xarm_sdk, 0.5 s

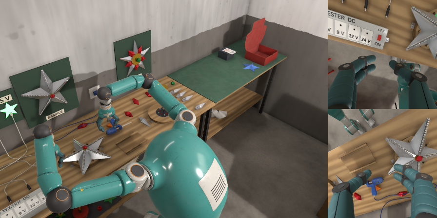R 462 7 194, 1 0 -100, 57 82 1, 50, tips 0 -34 146, 12 33 146, -12 33 147. L 459 374 209, 0 -1 -100, 0 -100 1, 30, tips 0 24 146, 12 -23 147, -12 -23 147. Base. Camera -394 791 1223, 41 -66 -62, -84 -54 2
right.set_servo_cartesian([462.0, 7.2, 193.8, 179.5, 0.4, 145.5])
right.set_gripper_position(334)
right.move_thumb(0.0, -33.7, 145.5)
right.move_index(11.5, 33.0, 146.3)
right.move_middle(-11.5, 32.9, 146.7)
left.set_servo_cartesian([458.7, 374.2, 208.6, 179.7, 0.2, -0.1])
left.set_gripper_position(201)
left.move_thumb(0.0, 24.0, 145.8)
left.move_index(11.5, -22.8, 146.7)
left.move_middle(-11.5, -22.9, 146.6)
base.move(0.0, 0.0, 0.0)

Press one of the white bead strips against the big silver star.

right.set_servo_cartesian([437.9, -29.0, 203.3, 180.0, 0.1, 145.4])
right.move_thumb(0.0, -33.8, 145.5)
right.move_index(11.5, 33.5, 146.2)
right.move_middle(-11.5, 32.7, 146.7)
left.set_servo_cartesian([458.8, 374.0, 208.2, 179.8, 0.2, -0.1])
left.move_thumb(0.0, 24.1, 145.8)
left.move_index(11.5, -22.6, 146.6)
left.move_middle(-11.5, -23.0, 146.5)
